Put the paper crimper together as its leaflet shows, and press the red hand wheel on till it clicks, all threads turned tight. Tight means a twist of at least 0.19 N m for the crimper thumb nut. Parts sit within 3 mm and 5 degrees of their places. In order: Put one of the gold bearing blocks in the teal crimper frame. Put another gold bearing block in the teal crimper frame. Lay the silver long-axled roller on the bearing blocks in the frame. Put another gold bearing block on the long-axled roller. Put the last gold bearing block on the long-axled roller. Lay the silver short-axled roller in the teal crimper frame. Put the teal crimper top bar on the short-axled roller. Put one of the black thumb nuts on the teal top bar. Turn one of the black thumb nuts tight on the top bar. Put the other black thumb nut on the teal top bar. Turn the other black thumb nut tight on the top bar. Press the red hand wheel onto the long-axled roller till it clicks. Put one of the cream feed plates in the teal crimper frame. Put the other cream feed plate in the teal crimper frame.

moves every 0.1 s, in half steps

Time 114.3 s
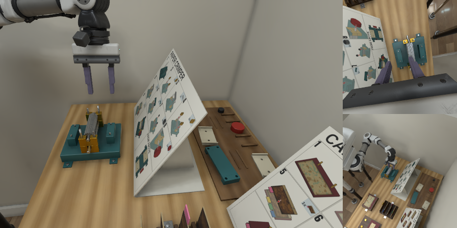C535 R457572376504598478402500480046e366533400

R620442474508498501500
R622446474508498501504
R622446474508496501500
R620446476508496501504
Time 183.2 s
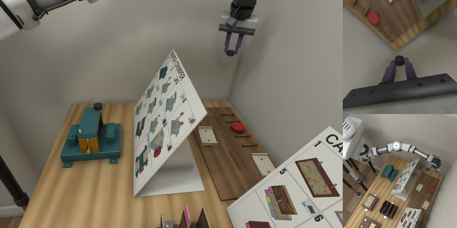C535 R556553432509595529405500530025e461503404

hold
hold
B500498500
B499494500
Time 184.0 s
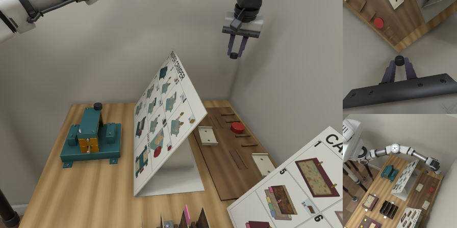C535 R557553423509595529405500530025e462503396

B492464500
B491461500
B490459500
B490457500
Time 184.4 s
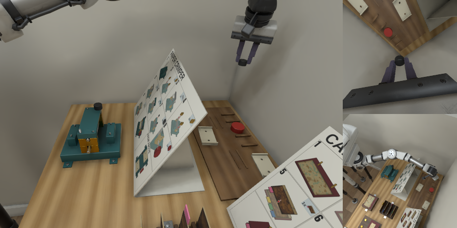C535 R560553407509595529405500530025e465503381

B490457500
B490458500
B490460500
B491462500
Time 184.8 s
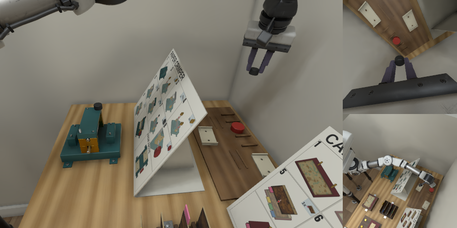C535 R563553389509595529405500530025e468503363

B492466500
B494472500
B495478500
B496484500
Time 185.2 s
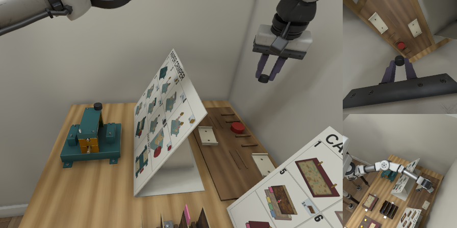C535 R566553378509595530405500530025e471503351

B498490500
hold
hold
hold
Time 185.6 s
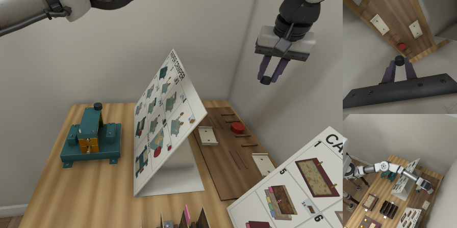C535 R566553377509595529405500530025e471503348

hold
hold
hold
hold
hold
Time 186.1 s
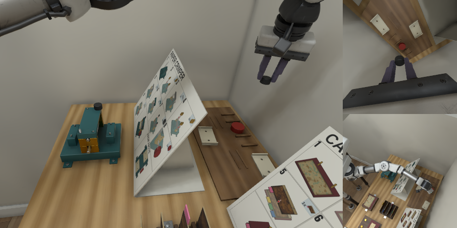C535 R566553377509595529405500530025e471503348

R470494498500484500500
R438488495500468500500e454476540
R400480493500448500500e430478562
R376476490500434500500e419492571
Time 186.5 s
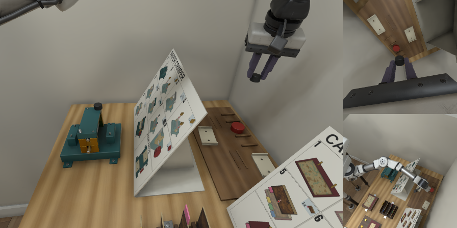C535 R555551376503595531401500510025e463499355

R362472488500426500500e411488566
R358474487500424502500e410478551
R355480485498424502500e409472543
R353488482498422502500e407484543
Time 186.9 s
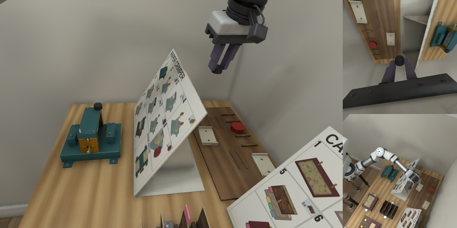C535 R527547373488595529409501460025e444494367

R355496483500422502500e404488536
R357508483500422502500
R359526481498420502500e398506533
R365544482498420502500e398524535
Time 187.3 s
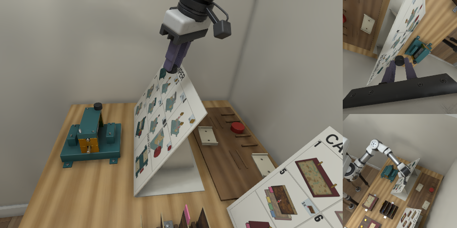C535 R498549369476595519443501418025e423493374

R373562481498422502500
R381572482498422502500
R384576481498422502500e395528515
R386580481498422502500e390550516
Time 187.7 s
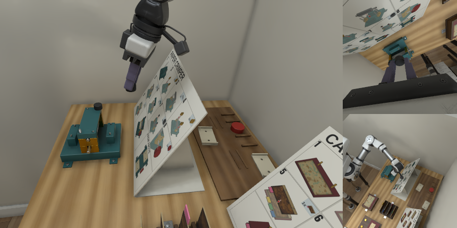C535 R473562366469595502494500400025e402497378

R388580481500424500500e384550507
R389578482500426500500e380536490
R393576482500428500500
R403572484498432500500
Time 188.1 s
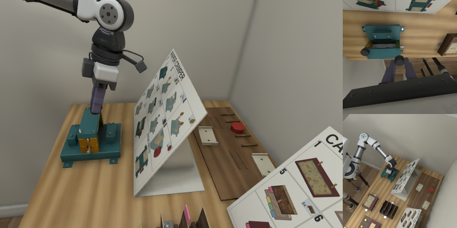C535 R450579362473595486546500411025e378506377

R433562490498452500500
R465550493500476500500
R488530496500492502500
hold
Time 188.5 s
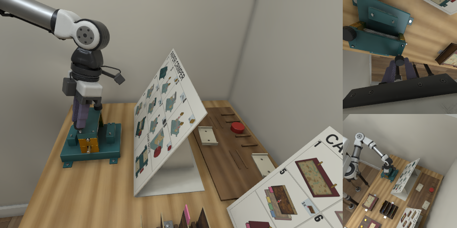C535 R441590360476595480565500424025e368509374

R500500502500500500500
hold
R500500500
R500504498
